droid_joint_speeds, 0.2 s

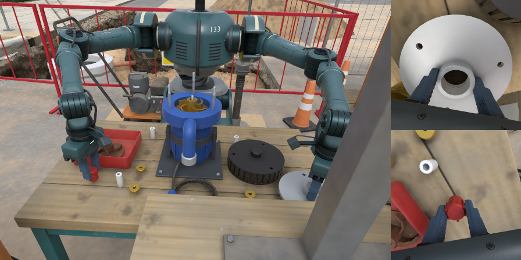R joints 95 35 -112 63 -78 76 -49, 586 -281 777, 0 -1 -100, 97 -26 0, 30. L joints 88 36 -100 50 -84 80 -106, 605 341 769, 0 0 -100, -86 50 0, 56. Torso joints 263. Base. Camera 1110 24 1260, -85 -2 -53, -4 100 3

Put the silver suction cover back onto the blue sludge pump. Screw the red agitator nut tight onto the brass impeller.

[0.03, 0.00, 0.02, 0.00, 0.01, 0.05, 0.00, 0.99, 0.05, 0.01, 0.01, 0.02, 0.00, 0.05, 0.01, 0.58, 0.000, 0.000, 0.000, 0.00]
